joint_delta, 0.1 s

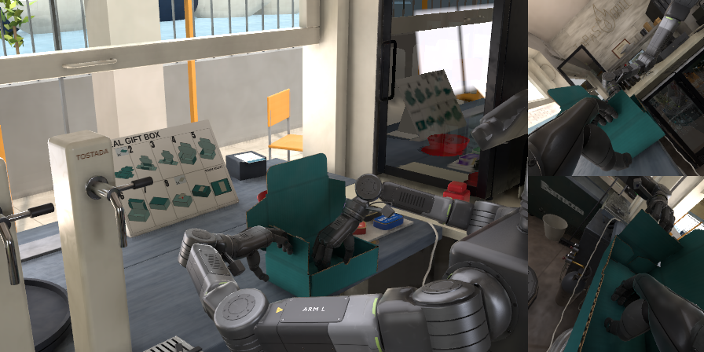R joints 65 35 -55 76 90 -76 -45, 540 -154 18, 0 0 -100, 24 97 0, 32, tips 15 24 124, 21 71 125, 4 71 125, -13 72 122, -28 73 109. L joints 73 25 -65 53 140 -72 -84, 559 39 97, -1 -62 -79, 11 78 -61, 67, tips 15 -6 124, 21 -88 126, 4 -88 125, -13 -88 122, -28 -90 109. Torso joints 378. Base. Camera -378 930 729, 70 -64 -31, -68 -73 -2

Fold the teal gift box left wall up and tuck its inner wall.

R494500494496493503495501t500499500i500498500m500500500l500500500 L496491498507492517506501t500500500i500500500m500500500r500500500l500499500 B500500500
